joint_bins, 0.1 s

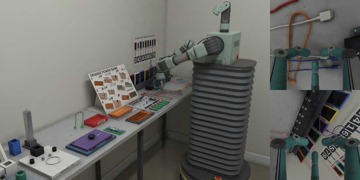R joints 39 35 -31 133 74 -132 95, 535 -224 238, 73 0 -69, 69 0 73, 36, tips 0 -26 133, 23 13 133, -23 13 133. L joints 65 3 -81 65 96 -104 -72, 532 -25 24, 0 1 -100, 97 24 0, 27, tips 0 21 133, 19 -11 133, -19 -10 132. Torso joints 386. Base. Camera -462 1926 679, 52 -81 -29, -84 -54 0

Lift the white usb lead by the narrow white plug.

128 128 128 128 128 128 128 66 128 128 128 128 128 128 128 128 128 126 127 128 125 125 130 126 49 128 128 128 128 128 128 128 128 128 128 128 128 128
